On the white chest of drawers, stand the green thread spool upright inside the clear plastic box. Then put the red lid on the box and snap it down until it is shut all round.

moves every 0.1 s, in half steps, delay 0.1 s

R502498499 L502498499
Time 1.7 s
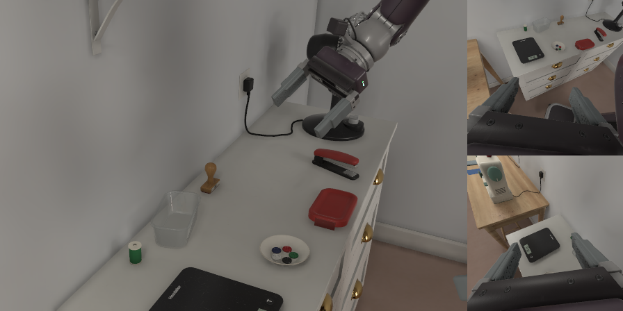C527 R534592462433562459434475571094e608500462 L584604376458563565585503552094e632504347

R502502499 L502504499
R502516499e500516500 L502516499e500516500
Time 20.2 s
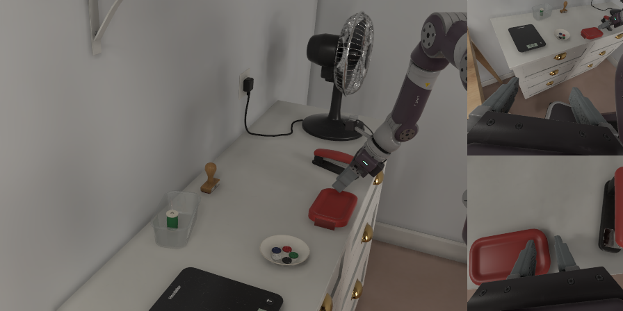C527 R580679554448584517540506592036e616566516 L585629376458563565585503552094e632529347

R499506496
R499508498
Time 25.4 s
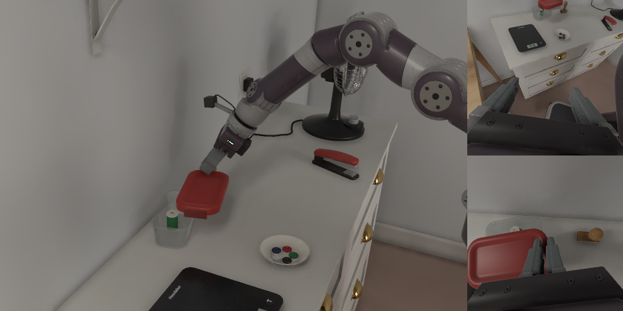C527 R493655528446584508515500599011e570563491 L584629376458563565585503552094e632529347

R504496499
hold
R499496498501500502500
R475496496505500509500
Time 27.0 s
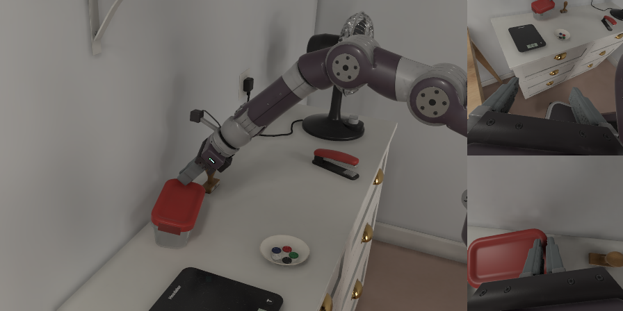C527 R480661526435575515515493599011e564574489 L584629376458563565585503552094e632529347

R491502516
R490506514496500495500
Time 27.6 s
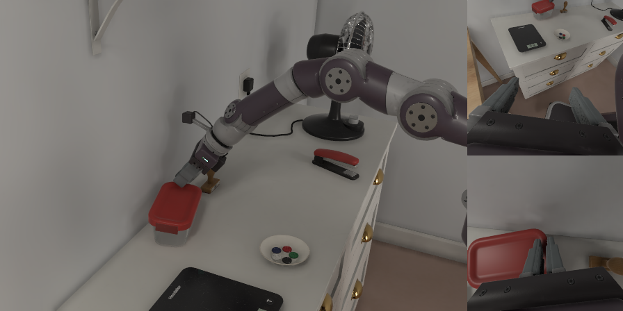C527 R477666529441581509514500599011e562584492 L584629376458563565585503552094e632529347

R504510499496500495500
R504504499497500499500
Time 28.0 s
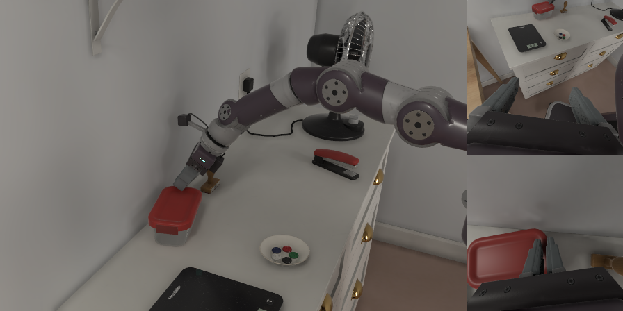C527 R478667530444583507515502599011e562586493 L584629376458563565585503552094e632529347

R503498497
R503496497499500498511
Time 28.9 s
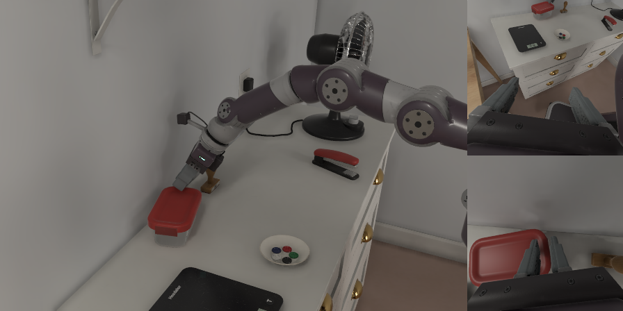C527 R477664528444583507515502599022e562583492 L584629376458563565585503552094e632529347

R496488451503500501500
R495500443503500501500
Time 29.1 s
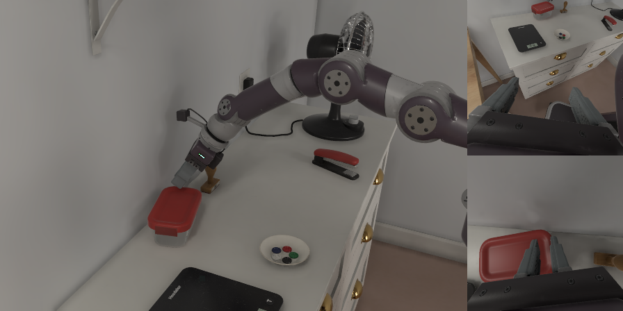C527 R477663524444583507515502599022e561579489 L584629376458563565585503552094e632529347

R495500443503500501500
R496500446503500501500
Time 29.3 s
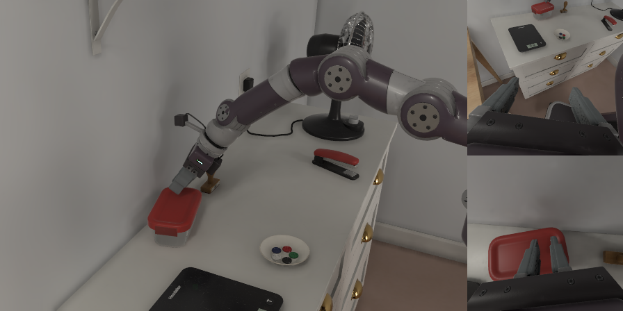C527 R476663518444582508515501599022e560577486 L584630376458563565585503552094e632529347

R496504451503500501500
R497512467
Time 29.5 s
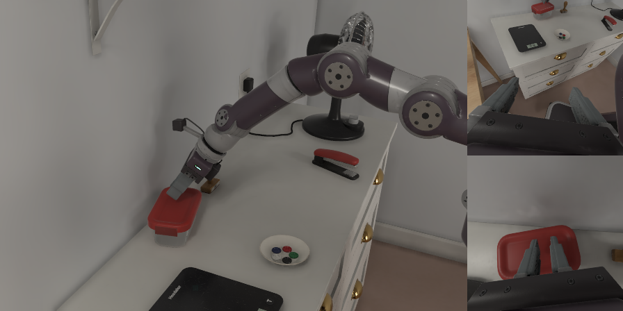C527 R475664512443582509515500599022e559575483 L584629376458563565585503552094e632529348

R500520483
R502520493
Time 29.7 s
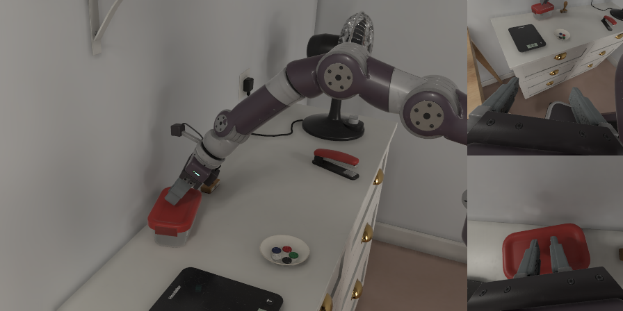C527 R475667510444582509515500599022e558576482 L584629376458563565585503552094e632529348

R502516499
R504516499
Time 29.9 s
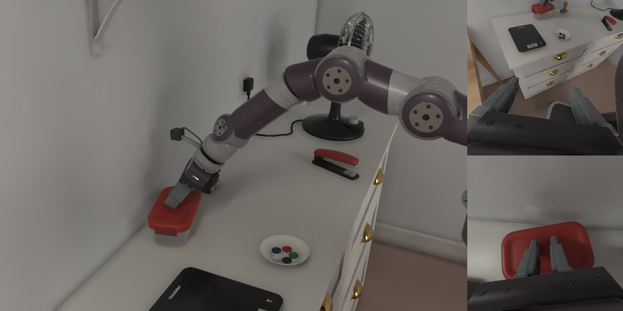C527 R475667510443582509515500599022e558577482 L585629376458563565585503552094e632529348

R504522499
R504526499
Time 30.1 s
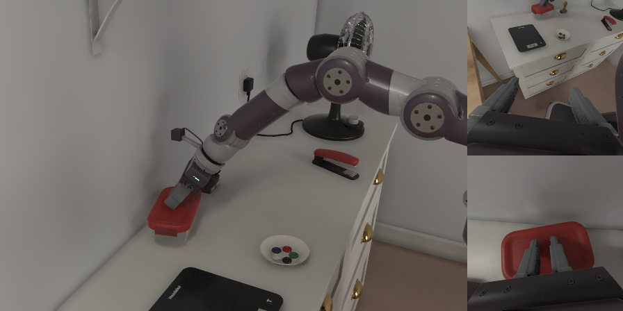C527 R475667510442581509515499599022e558578482 L585629376458563565585503552094e632529347

R502530499
hold
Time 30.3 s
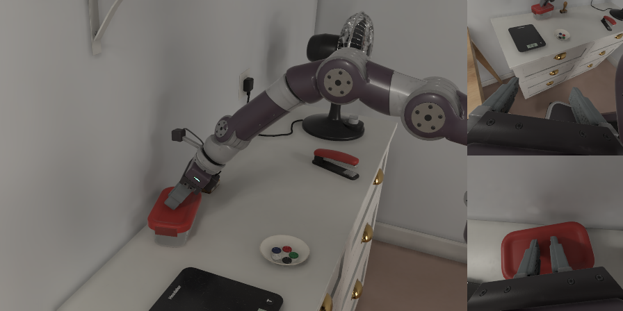C527 R475668510442581510515499599022e558578482 L585629376458563565585503552094e632529347

hold
hold
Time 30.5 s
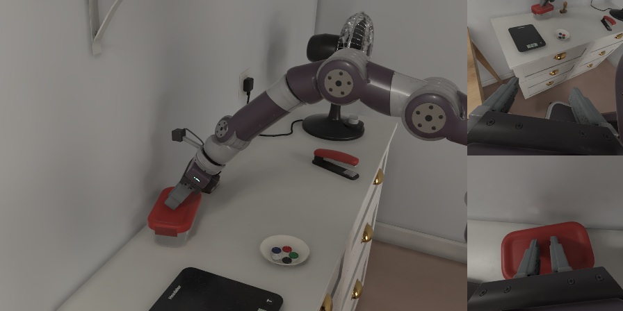C527 R475668510442581510515499599022e558578482 L585629376458563565585503552094e632529347

R504506499499500498500
R506480498499500498540
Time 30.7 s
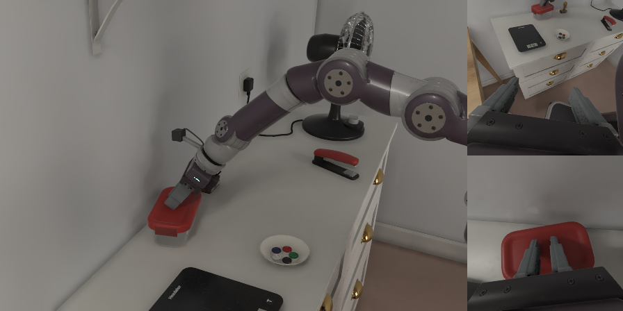C527 R475667510442581509515499599024e558578482 L585630376458563565585503552094e632529347

R509448497500500500540
R519422493501500502540
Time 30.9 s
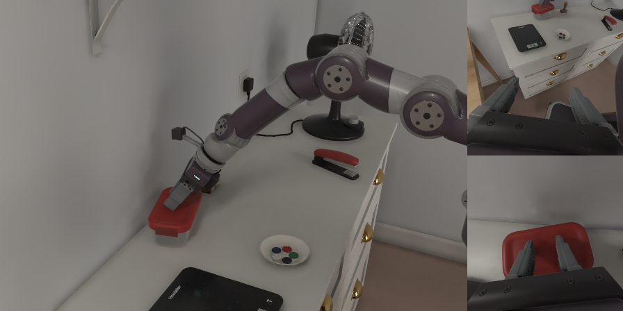C527 R475664510442581509515499599062e559573482 L584630377458563565585502552094e632529348

R533418486501500502532
R542430481
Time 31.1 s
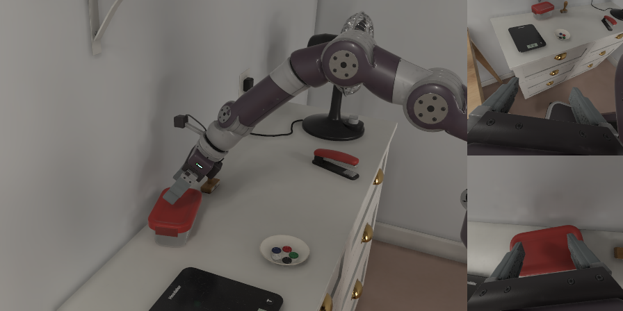C527 R479653509441580510515499599094e562565480 L585629376458563565585503552094e633529348

R541442484
R535452486
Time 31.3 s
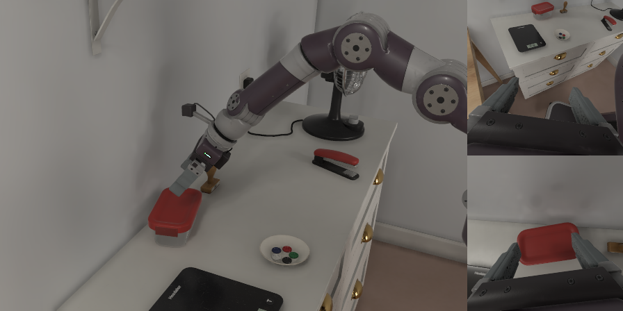C527 R482649507441580510516499599094e565558479 L585629376458563565585503552094e632529348

R530462488
R526468489
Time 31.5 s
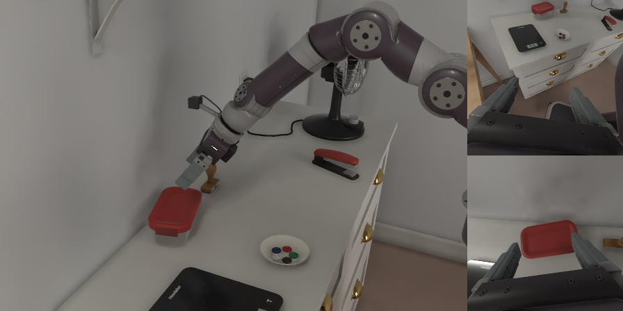C527 R485645506442581510515499599094e568553478 L584629376458563565585503552094e632529348

R517480494
hold
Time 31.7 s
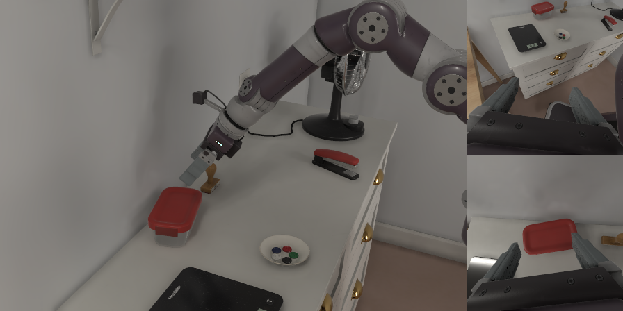C527 R486642506442581510515499599094e569551477 L584629376458563565585503552094e632529348

R504498499
hold
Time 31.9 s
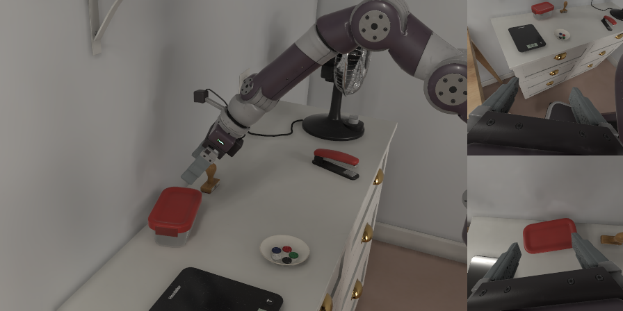C527 R487643506442581510515499599094e569551477 L584629376458563565585503552094e632529348

hold
hold
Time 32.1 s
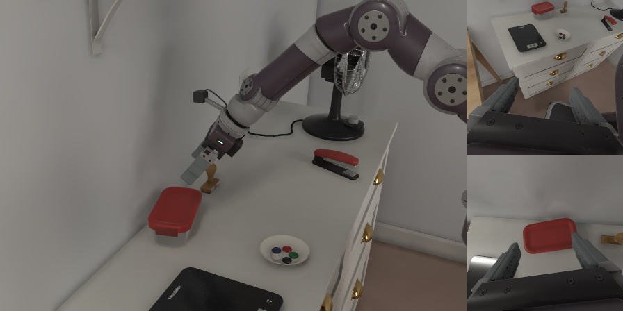C527 R487643506442581510515499599094e569551477 L584629376458563565585503552094e632529348

hold
hold
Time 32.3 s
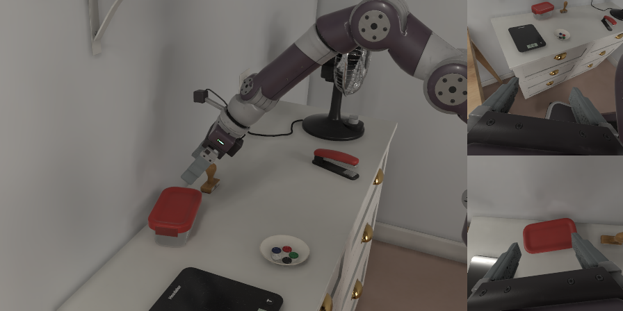C527 R487643506442581510515499599094e569551477 L584629376458563565585503552094e632529348

hold
hold
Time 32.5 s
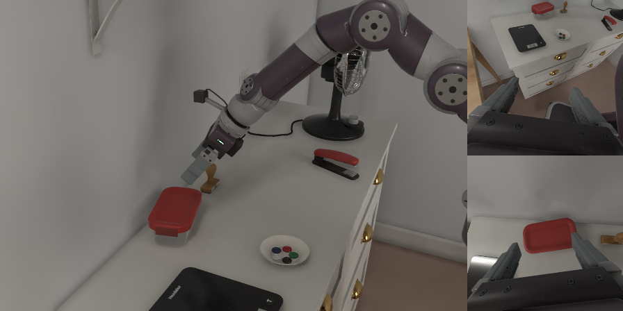C527 R487643506442581510515499599094e569551477 L584629376458563565585503552094e632529348

hold
hold
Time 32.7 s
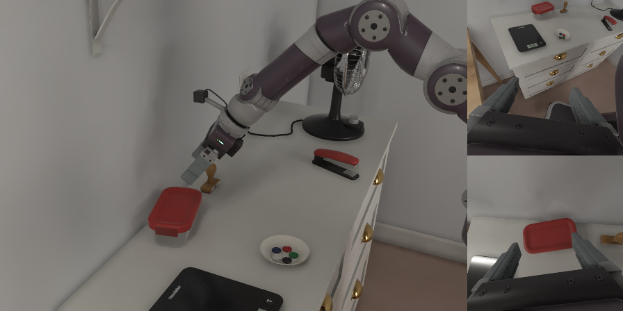C527 R487643506442581510515499599094e569551477 L584629376458563565585503552094e632529348

done
